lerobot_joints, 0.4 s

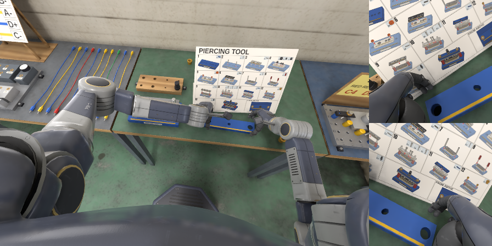R joints 91 25 -92 96 32 -56 8, 473 -255 41, 1 21 -98, 100 -4 0, 77, tips 15 1 124, 24 93 126, 6 93 125, -10 40 66, -21 39 60. L joints 14 61 -109 83 21 -58 101, 480 -55 39, -1 -21 -98, -100 3 0, 77, tips 15 0 124, 24 -92 125, 6 -93 125, -10 -40 66, -22 -40 59. Torso joints 712. Base. Head 8 62. Camera 97 8 694, 46 7 -88, 14 -99 0
{"right_j1.pos": 90.8, "right_j2.pos": 24.6, "right_j3.pos": -92.2, "right_j4.pos": 95.8, "right_j5.pos": 32.2, "right_j6.pos": -56.2, "right_j7.pos": 7.7, "right_grip.pos": 80, "right_thumb_x.pos": 15.2, "right_thumb_y.pos": 0.9, "right_thumb_z.pos": 124.4, "right_index_x.pos": 23.8, "right_index_y.pos": 93.3, "right_index_z.pos": 125.5, "right_middle_x.pos": 6.3, "right_middle_y.pos": 92.8, "right_middle_z.pos": 125.3, "right_ring_x.pos": -10.0, "right_ring_y.pos": 40.3, "right_ring_z.pos": 66.4, "right_little_x.pos": -21.3, "right_little_y.pos": 38.7, "right_little_z.pos": 59.6, "left_j1.pos": 13.5, "left_j2.pos": 61.4, "left_j3.pos": -109.3, "left_j4.pos": 83.4, "left_j5.pos": 20.9, "left_j6.pos": -57.6, "left_j7.pos": 101.1, "left_grip.pos": 80, "left_thumb_x.pos": 14.8, "left_thumb_y.pos": -0.4, "left_thumb_z.pos": 124.3, "left_index_x.pos": 24.1, "left_index_y.pos": -91.9, "left_index_z.pos": 125.3, "left_middle_x.pos": 5.9, "left_middle_y.pos": -93.0, "left_middle_z.pos": 125.3, "left_ring_x.pos": -9.9, "left_ring_y.pos": -40.5, "left_ring_z.pos": 66.3, "left_little_x.pos": -21.8, "left_little_y.pos": -39.5, "left_little_z.pos": 59.5, "t1.pos": 711.9, "forward.pos": 0.0, "left.pos": 0.0, "turn_left.pos": 0.0, "pan.pos": 8.0, "tilt.pos": 61.9}

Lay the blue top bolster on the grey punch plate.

{"right_j1.pos": 91.5, "right_j2.pos": 23.5, "right_j3.pos": -93.4, "right_j4.pos": 92.3, "right_j5.pos": 32.1, "right_j6.pos": -52.6, "right_j7.pos": 5.7, "right_grip.pos": 66, "right_thumb_x.pos": 15.2, "right_thumb_y.pos": 8.8, "right_thumb_z.pos": 124.3, "right_index_x.pos": 23.7, "right_index_y.pos": 87.0, "right_index_z.pos": 125.5, "right_middle_x.pos": 6.5, "right_middle_y.pos": 84.9, "right_middle_z.pos": 125.3, "right_ring_x.pos": -10.1, "right_ring_y.pos": 40.4, "right_ring_z.pos": 66.6, "right_little_x.pos": -20.8, "right_little_y.pos": 38.6, "right_little_z.pos": 60.1, "left_j1.pos": 12.8, "left_j2.pos": 59.1, "left_j3.pos": -110.1, "left_j4.pos": 80.1, "left_j5.pos": 18.6, "left_j6.pos": -55.2, "left_j7.pos": 101.9, "left_grip.pos": 64, "left_thumb_x.pos": 14.9, "left_thumb_y.pos": -8.2, "left_thumb_z.pos": 124.3, "left_index_x.pos": 24.0, "left_index_y.pos": -82.4, "left_index_z.pos": 125.2, "left_middle_x.pos": 5.8, "left_middle_y.pos": -85.0, "left_middle_z.pos": 125.3, "left_ring_x.pos": -9.9, "left_ring_y.pos": -40.6, "left_ring_z.pos": 66.0, "left_little_x.pos": -21.7, "left_little_y.pos": -39.5, "left_little_z.pos": 59.6, "t1.pos": 711.5, "forward.pos": 0.0, "left.pos": 0.0, "turn_left.pos": 0.0, "pan.pos": 8.0, "tilt.pos": 61.9}
